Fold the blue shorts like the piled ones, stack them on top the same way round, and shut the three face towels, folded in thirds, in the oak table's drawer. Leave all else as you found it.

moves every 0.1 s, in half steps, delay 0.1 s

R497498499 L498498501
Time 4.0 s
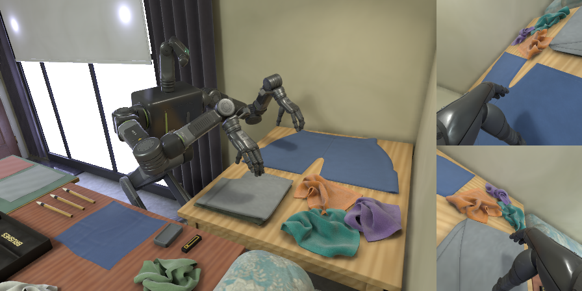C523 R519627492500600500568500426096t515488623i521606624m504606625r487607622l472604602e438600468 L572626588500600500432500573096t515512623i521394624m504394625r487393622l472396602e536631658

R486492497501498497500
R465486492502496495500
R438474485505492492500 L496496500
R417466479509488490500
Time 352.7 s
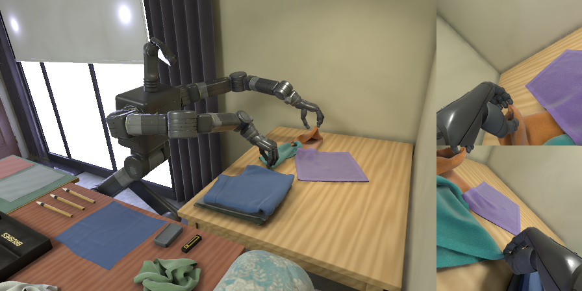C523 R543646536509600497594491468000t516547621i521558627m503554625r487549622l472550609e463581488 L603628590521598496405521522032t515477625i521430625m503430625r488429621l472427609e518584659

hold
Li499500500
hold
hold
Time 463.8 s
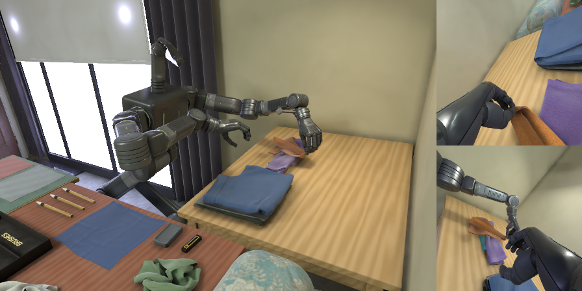C523 R513619534545588516583453529036t515521624i521572625m504573625r488573621l473576609e430587451 L586641543501600494469506595000t519454621i522441626m505448624r488450622l472448609e530614624

L525530482502496499500
L519522488
L510510494
hold
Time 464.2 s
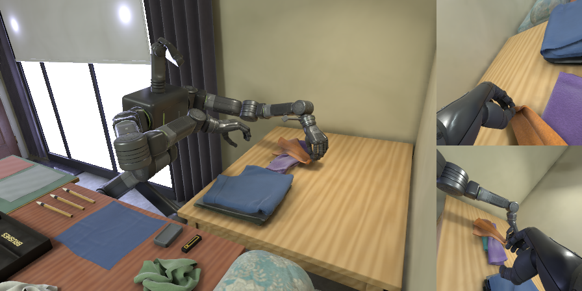C523 R513619533545588516583453529036t515521624i521572625m504573625r488573621l473576609e430587451 L591647540501600495467505594000t519454621i522441626m505447624r488450622l472448609e530614618

hold
hold
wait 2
L497498503
hold
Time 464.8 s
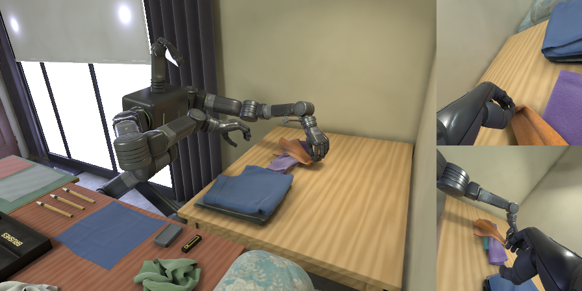C523 R513619534545588516583453529036t515521624i521572625m504573625r488573621l473576609e430587451 L591648540502600495467506594000t519454621i522441626m505447624r488450622l472448609e530614618

hold
L498498501
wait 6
L502506493507498502500
L504514483511498502500t501474485i498523490m499507497r500499500l500499501
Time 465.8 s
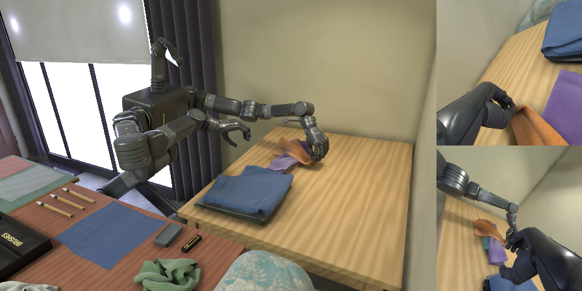C523 R513619534545588516583453529036t515521624i521572625m504573625r488573621l473576609e430587451 L592648540501600496467505594000t519454621i522441626m505447624r488450622l472448609e530614618

L508508471510498503500t498494497i499509496m499498500r500492500l498493501
L510492470504496500500t497507502i500503498m499496501l500493500
L507460480500492500500t498517503i502496499m500488502r500489500l500490500
L503438497500488500500t497526503i500490499m500481502r500487500l501488500
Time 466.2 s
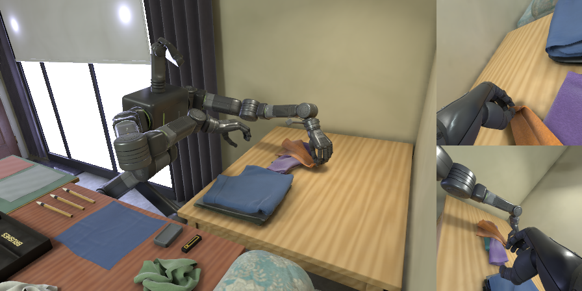C523 R513619533545588516583453529036t515521624i521572625m504573625r488573621l473576609e430587451 L593649535500600500465500594000t517456622i521440626m504445624r488443622l472442609e529610610

L502434512500484500500t498526501i500485499m501481500r500491499l500489500e508468514
L504446522502482499500t499504500i500499500m500499500r500499500l501498500
L504456533503480501500t500499500i500499500m500501500r500497500l500496500
L503460542501480502500t500498500i500499500m500500501r500494500l500494500
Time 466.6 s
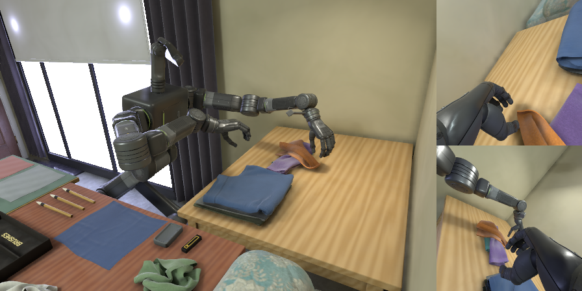C523 R513619534545588516583453529036t515521624i521572625m504573625r488573621l473576609e430587451 L594637538500600501454499589030t515476624i521432625m504432625r488434622l472432610e531604613

L506462554503480501500i500496500m500496500
L505466562503480501500m500498500l500497500
L505468569503480503500
L507470572501480504500
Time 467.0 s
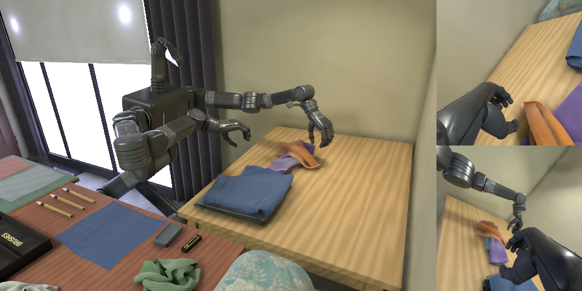C523 R513619534545588516583453529036t515521624i521572625m504573625r488573621l473576609e430587451 L596630549499600502442497581035t514478624i521428625m504428625r488428621l472426610e532603622

L507474572501480502500
L505478573503480501500
L503484569503482503500
L504486565503482503500
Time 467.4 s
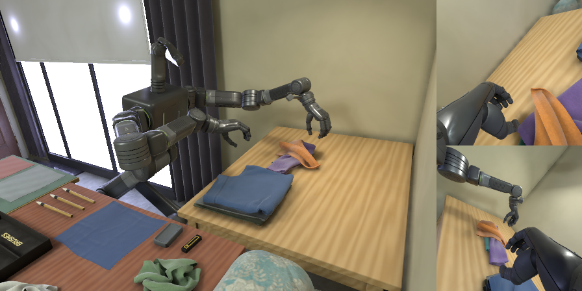C523 R513619534545588516583453529036t515521624i521572625m504573625r488573621l473576609e430587451 L597627561497600503433496574035t514478624i521428625m504428625r488428621l472426610e532603630

L503490563503482503500
L502490561503482503500t501500500i500499500r500501500l500501500
L503490563503484503500i500501500m500501500e496492540
L502490561501484504500e496490538
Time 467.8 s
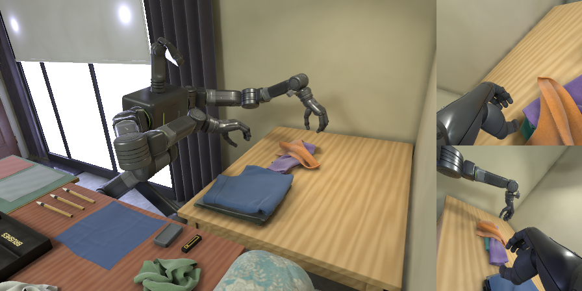C523 R513619534545588516583453529036t515521624i521572625m504573625r488573621l473576609e430587451 L598625575494600505424493564035t515478624i521428625m504429625r488428621l472426610e531603640

L501492564501484504500
L501492562501484504500i500499500
L499494565504484505500t500496500i500501500m500501500
L499494565503484503500t500499500m500500499
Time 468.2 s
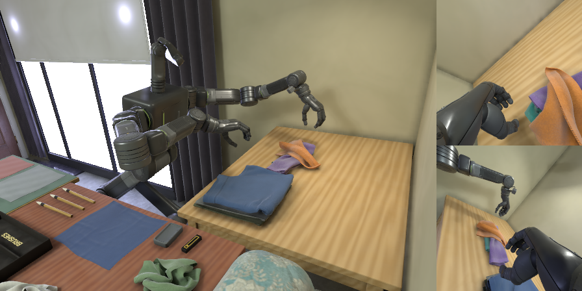C523 R513619534545588516583453529036t515521624i521572625m504573625r488573621l473576609e430587451 L599624587491599505418490556033t515477624i521429625m504429625r488429621l472426610e530602648

L499496565503484503500t500496500i500502500m500501500
L499496565503484503500t500501500i500499500m500499500
L498496555503486503500i500499500m500500501
L497496542501488504500
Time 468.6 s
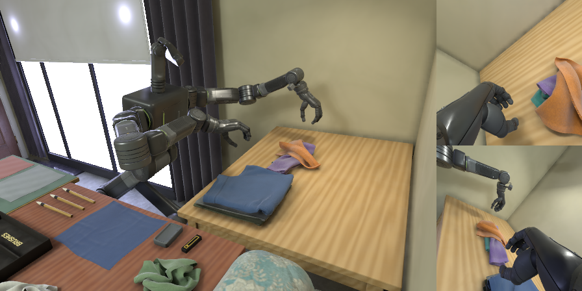C523 R513619534545588516583453529036t515521624i521572625m504573625r488573621l473576609e430587451 L599623598489599506413487547031t515475624i521430625m504430625r488429621l472426610e528602653

L496498523501494502500
hold
hold
hold
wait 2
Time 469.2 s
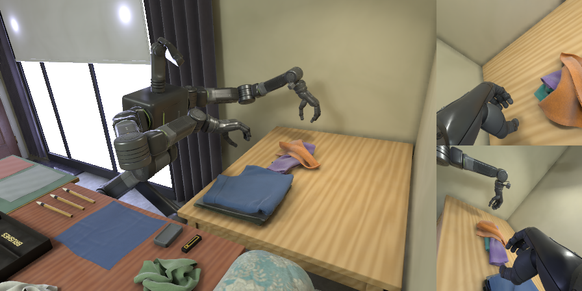C523 R513619534545588516583453529036t515521624i521572625m504573625r488573621l473576609e430587451 L599624603487599506411486544032t515477624i521429625m504430626r488429621l472426610e527602656

L497496497
hold
hold
L497496499
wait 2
L488498492500492500500
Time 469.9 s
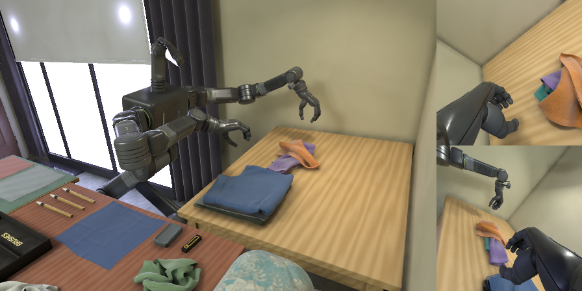C523 R513619534545588516583453529036t515521624i521572625m504573625r488573621l473576609e430587451 L599623602488599506411486544032t515477624i521429625m504430626r488429621l472426610e527601656

L475500484499482498500
L461504477500472496500
L452506471500466496500
L449508468499462496500
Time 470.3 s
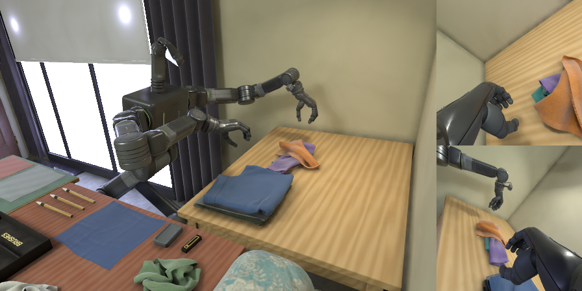C523 R513619534545588516583453529036t515521624i521572625m504573625r488573621l473576609e430587451 L594624599489599504406488532032t515477624i521429625m504430626r488429621l472426610e527603658

L449510468499462496500
L452510471499462496500e502506493
L454512471499462498500e504504488
L455512472499460498500
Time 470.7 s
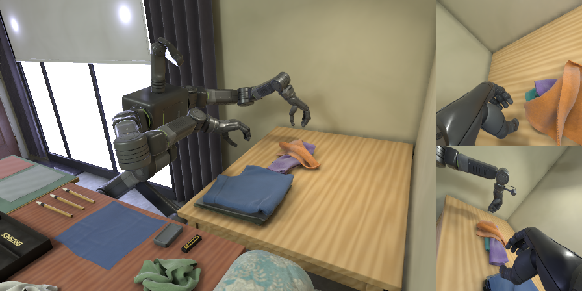C523 R513619534545588516583453529036t515521624i521572625m504573625r488573621l473576609e430587451 L585627593491600501401491508032t515477624i521429625m504430626r488429621l472426610e526605658

L458514474499462498500i500501500r500501500l500501500
L458516475501462497500
L461516477501462497500
L461520477502460495500e509504469
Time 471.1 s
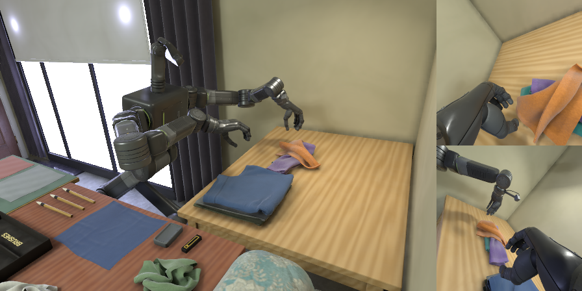C523 R513619534545588516583453529036t515521624i521572625m504573625r488573621l473576609e430587451 L577630588492600499402492482032t515477624i521430625m504430626r488429621l472427610e527607654

L462522478502460495500i500499500m500501499l500501500e510494470
L464522480501462497500t500496500i500501500m500502499e511490472
L467522481501464497500t500499500m500500499e510492470
L473522485501468497500t500496500i500502500m500501500e508486476
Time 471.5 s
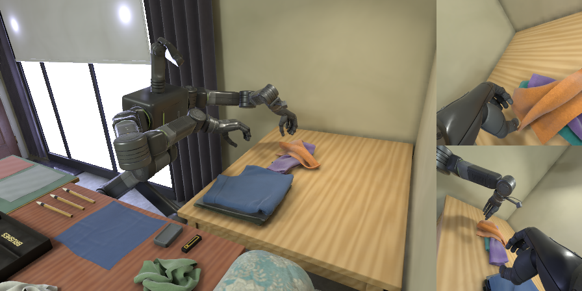C523 R513619534545588516583453529036t515521624i521572625m504573625r488573621l473576609e430587451 L571634584496600498410495458029t515475624i521430625m504431625r488430621l472428610e529607649

L479516489501474497500t500501500i500500501m500499500e506478483
Le505480492
L493502498i500499500
hold
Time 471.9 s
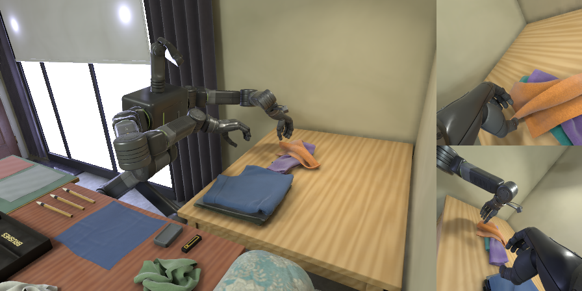C523 R513619534545588516583453529036t515521624i521572625m504573625r488573621l473576609e430587451 L567637582497600498417497445030t515475624i521431626m504430625r488430621l472428610e530603645

hold
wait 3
L499498503
hold
hold
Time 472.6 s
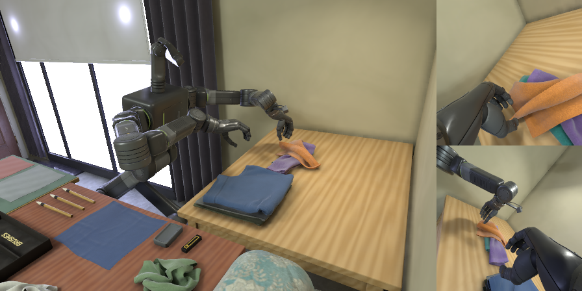C523 R513619534545588516583453529036t515521624i521572625m504573625r488573621l473576609e430587451 L567638583497600498417497445030t515475624i521430625m504430625r488430621l472428610e530603645

hold
L498504501
L498512501e499494503
L498522501e500488504
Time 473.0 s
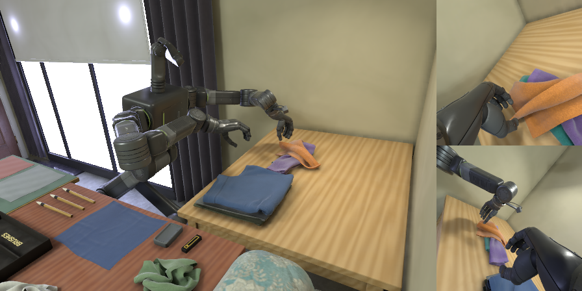C523 R513619534545588516583453529036t515521624i521572625m504573625r488573621l473576609e430587451 L567638583497600498417497445030t515475624i521430625m504430625r488430621l472428610e530603645

L498526501e500484506
L498530501e500488506
L498530501e501486504
L499524503e501488502
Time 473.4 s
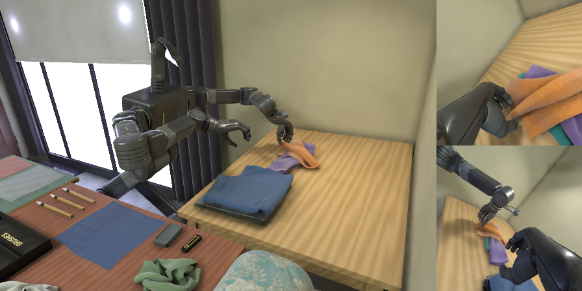C523 R513619534545588516583453529036t515521624i521572625m504573625r488573621l473576609e430587451 L567645583497600498416497445030t515475624i521430625m504430625r488430621l472428610e530600647

L499518503e501492502
L498508501e500494500
hold
hold
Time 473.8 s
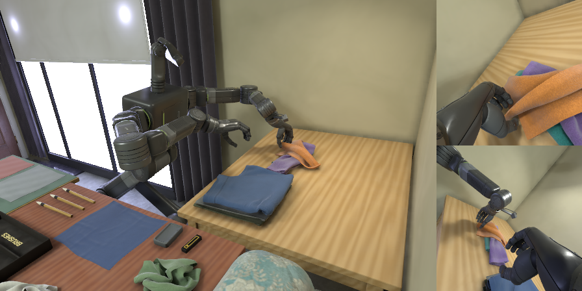C523 R513618534545588516583453529036t515521624i521572625m504573625r488573621l473576609e430587451 L567647583497600498417497445030t515475624i521430625m504430625r488430621l472428610e530599647

hold
Lt500498500i500503500m500502500r500502500l500503500
Lt500496500i500505500m500504500r500504500l500505500
Li500505500r500504500l500505500
Lt500496500i500505500m500504500r500504500l500506500
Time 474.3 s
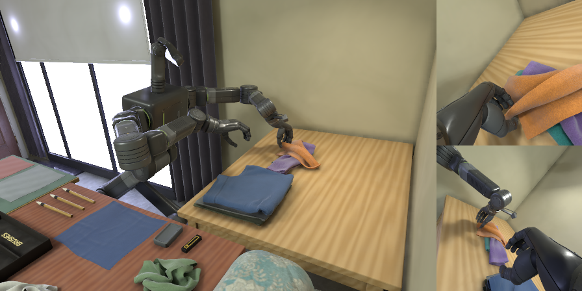C523 R513619534545588516583453529036t515521624i521572625m504573625r488573621l473576609e430587451 L567647583497600498417497445025t515473624i521434625m504433625r488432621l472432610e530599647

Lt500497500i500505500m500504500r500504500l500506500
Lt500497500i500505500m500504500r500504500l500506500
Lt500497500i500505500m500504500r500504500l500506500
Lt500497500i500505500m500504500r500504500l500506500
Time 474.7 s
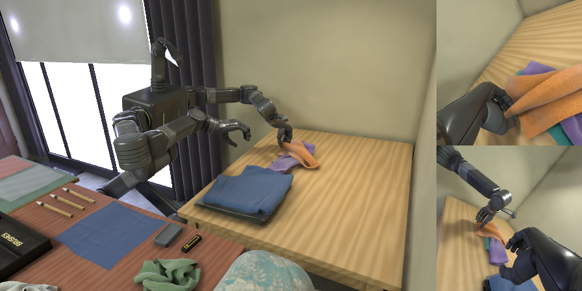C523 R513619534545588516583453529036t515521624i521572625m504573625r488573621l473576609e430587451 L567647583497600498417497445016t515469624i521440626m504438625r488437621l472439610e530599647

Lt499496500i500505500m500504500r500504500l500506500
Lt499496500i500506500m500504500r500504500l500506500
Lt500496500i500506500m500504500r500504500l500506499
Lt500496500i500506499m500504500r500504500l501506499
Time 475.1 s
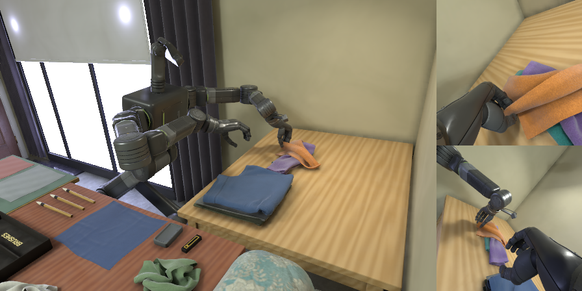C523 R513619534545588516583453529036t515521624i521572625m504573625r488573621l473576609e430587451 L567647583497600498417497445004t515464624i521447626m504443625r488443621l472448610e530599647

Lt500496500i500507498m500505500r500505500
Lt500495500m500505500r500505500
Lt500493499m500505500r500505500
Lt500498499i499503499m500505500r500505500
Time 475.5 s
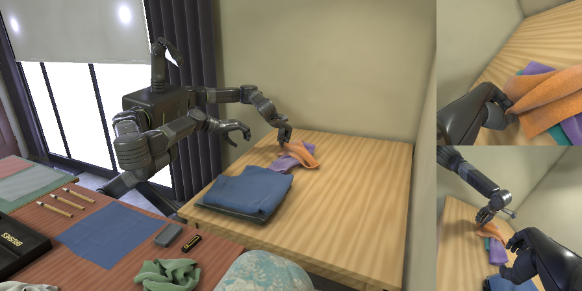C523 R513619534545588516583453529036t515521624i521572625m504573625r488573621l473576609e430587451 L567647583497600498417497445001t515464625i522449626m504448625r488448622l473451609e530599647

Lt501495499m500501500r500504500
Lt502479493i498511496m500504497
Lt505463483i497519491m501508495
Lt507454473i497526487m501512493
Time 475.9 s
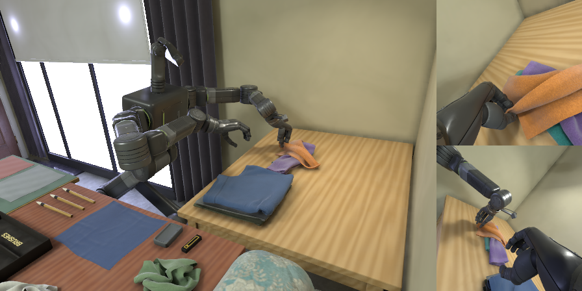C523 R513619534545588516583453529036t515521624i521572625m504573625r488573621l473576609e430587451 L567647583497600498417497445000t514462625i522448626m504449625r488453622l473452609e530599647

Li496526486
Lm501513493
Lt508457474i496526486
hold
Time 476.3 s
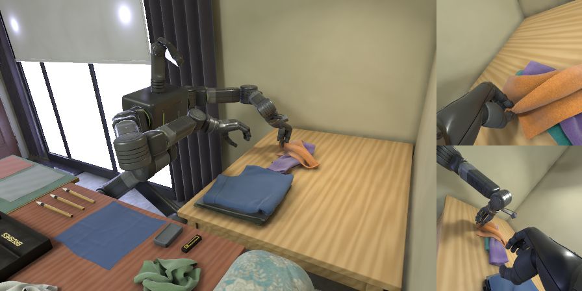C523 R513619534545588516583453529036t515521624i521572625m504573625r488573621l473576609e430587451 L567647583497600498417497445000t514459624i522449626m505449625r488453622l473452609e530599647

hold
L503486501500504500500
L507474502499508498500
L516458502501514497500
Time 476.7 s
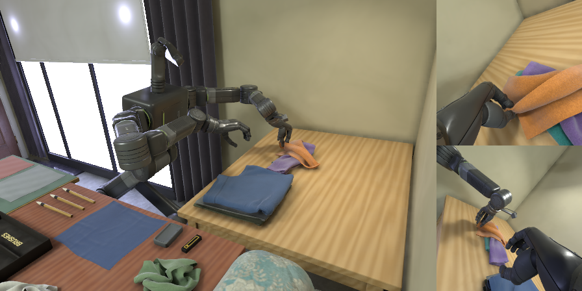C523 R513619534545588516583453529036t515521624i521572625m504573625r488573621l473576609e430587451 L568646583497600498415497447000t514459624i523448626m507449626r488453622l473452609e530598648

L520452503501518497500
L527448502503522497500
L527452504500522496500
L530456505500524496500
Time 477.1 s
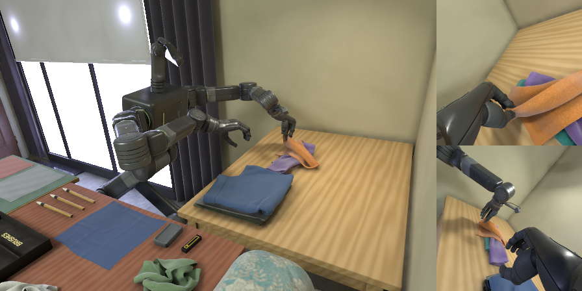C523 R513619534545588516583453529036t515521624i521572625m504573625r488573621l473576609e430587451 L572638583499600500410499457000t514459624i523448626m507449626r488453622l473452609e530595649

L533458508501526497500
L536460510501528497500
L539460513500528500500
L543462516500528500500
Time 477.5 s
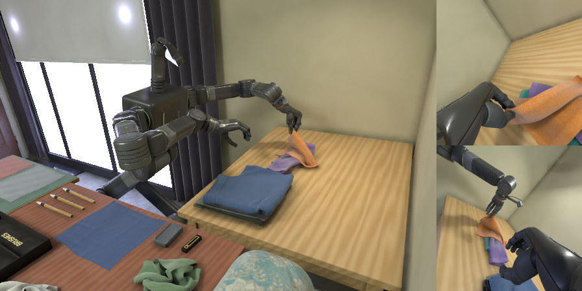C523 R513619534545588516583453529036t515521624i521572625m504573625r488573621l473576609e430587451 L580630585500600500403500475000t514459624i523448626m507449626r488453622l473452609e529592653

L544464515500528500500
L545472517499528498500e495486515
L547478516499530498500
L548486513499530498500
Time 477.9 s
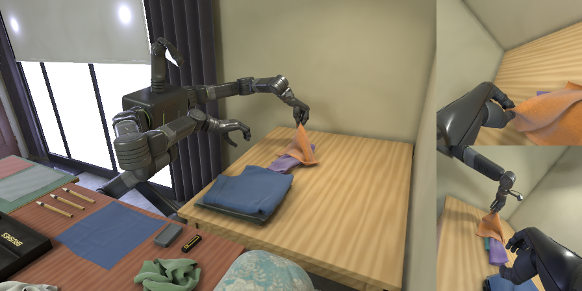C523 R513619534545588516583453529036t515521624i521572625m504573625r488573621l473576609e430587451 L588624588500600500400500492000t514459624i522448626m507449626r488453622l473452609e528590656

L550494513500530500500
L550500513500528500500
L550504513499528498500
L552508512499530498500
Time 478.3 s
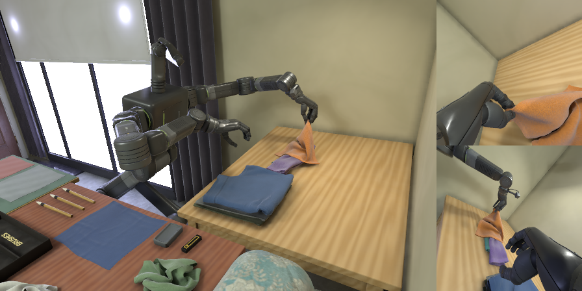C523 R513619534545588516583453529036t515521624i521572625m504573625r488573621l473576609e430587451 L599624590500600500401500513000t514459624i522448626m507449626r488453622l473452609e528590656

L553510509499530498500
L552512508500530500500
L549512505499528498500
L546516503499526498500
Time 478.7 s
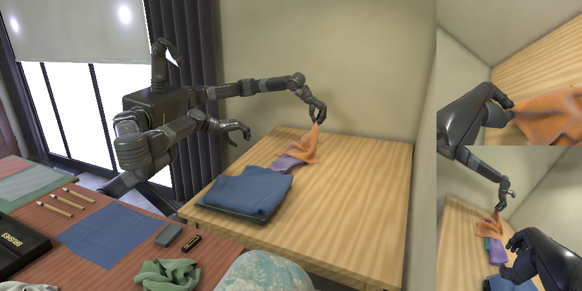C523 R513619534545588516583453529036t515521624i521572625m504573625r488573621l473576609e430587451 L609626592499600500405499531000t514459624i522448626m507449626r488453622l473452609e529591654

L544518498499524498500
L542524497500522500500
L541526495500520500500
L541532495502520499500
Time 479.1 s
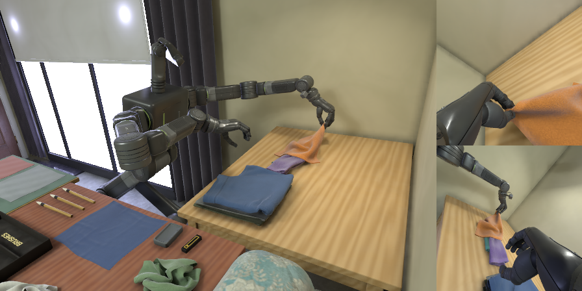C523 R513619534545588516583453529036t515521624i521572625m504573625r488573621l473576609e430587451 L619632592499600500411499546000t514459624i522448626m507449626r488453622l473452609e531594644

L538534492501518497500
L529534493501516497500
L521526494499512498500
L510514498
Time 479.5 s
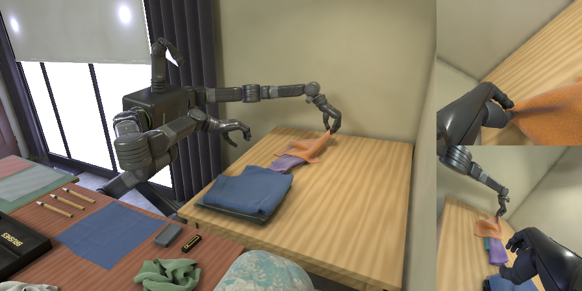C523 R513619534545588516583453529036t515521624i521572625m504573625r488573621l473576609e430587451 L625638590500600500417500556000t514459624i522448626m507448626r488453622l473452609e533595630

hold
hold
hold
hold
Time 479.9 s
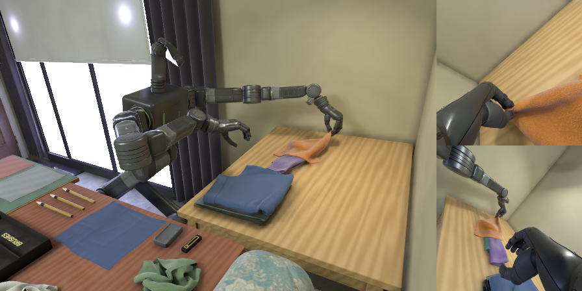C523 R513619534545588516583453529036t515521624i521572625m504573625r488573621l473576609e430587451 L626639590500600500417500556000t514459624i522448626m507448626r488453622l473452609e533595628

hold
L495498498
hold
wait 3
R512500504499502503500 L490508502499500498500t507458474
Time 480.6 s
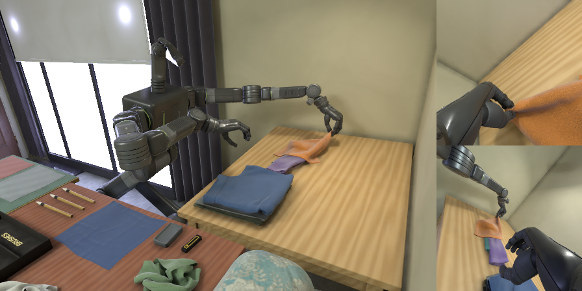C523 R513619534545588516583453529036t515521624i521572625m504573625r488573621l473576609e430587451 L626639590500600500417500556000t514459624i522448626m507448626r488453622l473452609e533595628

R527502509498504505500 L486518503498500494500t505467482i497520490m498511494r500499500l499498501
R547504516497508510500 L487520505496500495500t502489495i498504497m497500498r500492500l499494501
R558506522497512514500 L493508503496500495500t501499500i499500499m498499499r500494500l500495500
R565508524496514517500 L496498500497500497500t502508500i500493499m498493499r500492500l500490500
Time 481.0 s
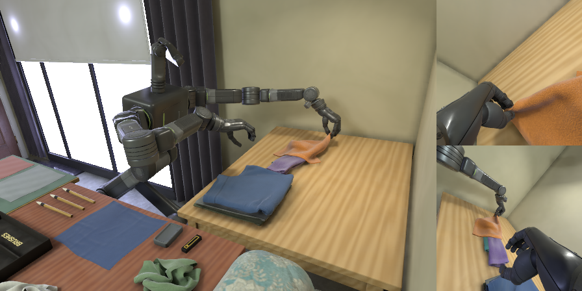C523 R519620535541590513586457527036t515521624i521572625m504573625r488573621l473576609e436586453 L625643590503600498417503556000t513458624i521447626m505447625r488449621l472448610e532599635

R563510525494514517500 L497492497499498496500t502515501i499487499m499487500r500491500l500488500
R563514525494514517500 L496476500499496498500t502522499i499481498m499482499r500487500l500485500
R561516525496514517500 L492456501499492498500t501514500i500487500m500488500l500491500e502476510
R561520525496516517500 L491442504500490500500t500505500i500495500m501495500r500491500l500492500
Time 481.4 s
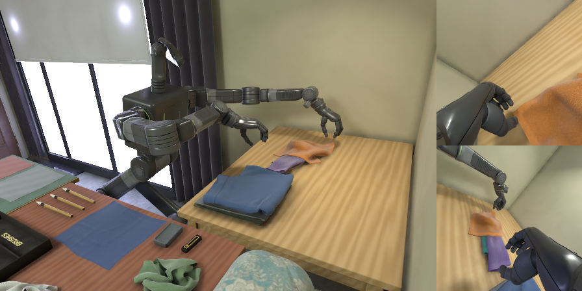C523 R533623541529596506594470518036t515521624i521572625m504573625r488573621l473576609e454582465 L624639590504600497416505554034t516478624i521429624m503429625r488435621l472432609e532598639

R560520526498514516500 L487436505500490500500i500501501m501501501
R559524524498514516500 L481442512501484502500t499498500
R561528524499514515500 L475444518501478504500t500498500m500501500
R561530524499514513500 L466448528502474506500i500501500
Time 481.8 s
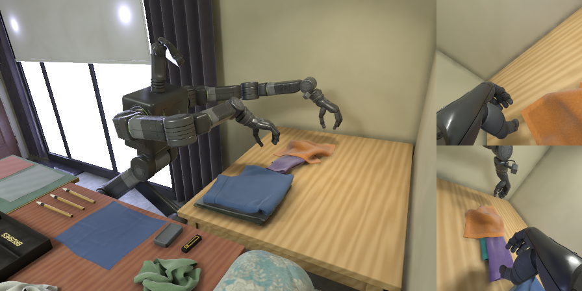C523 R544627545519598503597480511036t515521624i521572625m504573625r488573621l473576609e463581474 L622630592504600498412505547033t515477624i521429625m504430626r488430621l472428609e532593642

R558532522499514513500 L460450535502476506500t500499500m500501500r500501500l500501500
R555532519499514513500 L456458541502474506500i500501500
R550532517499514513500 L455466543502474506500
R544534513499512513500 L454474546503472507500e483484545
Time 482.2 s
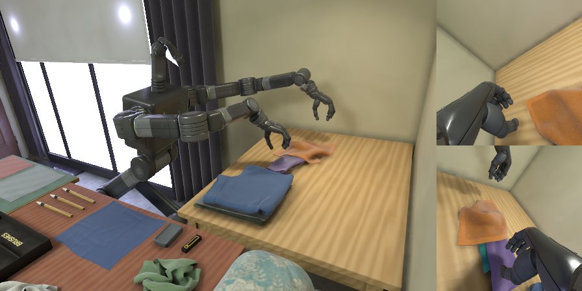C523 R555634549510600501600490502036t515521624i521572625m504573625r488573621l473576609e472583487 L615621599501600500405501531031t515476624i521430625m504431626r488430621l472428610e529590651

R536534510501510513500 L456482547501472508500e483486543
R528530506500508511500 L460488541501474508500
R519524504500506506500 L468494534500478506500
R509512501499504503500 L481496518501488504500
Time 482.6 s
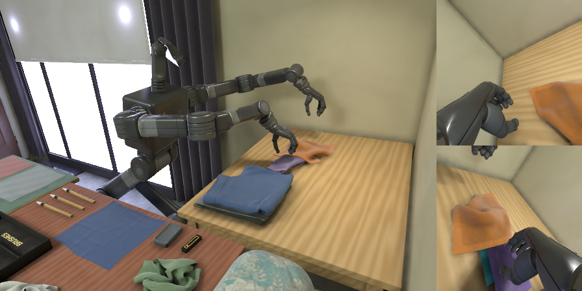C523 R562641551501600500600499495036t515521624i521572625m504573625r488573621l473576609e478587497 L607619608496600500401496513030t515476624i521431625m504431626r488431621l472428610e526587661

L492496507
hold
L497496499
hold
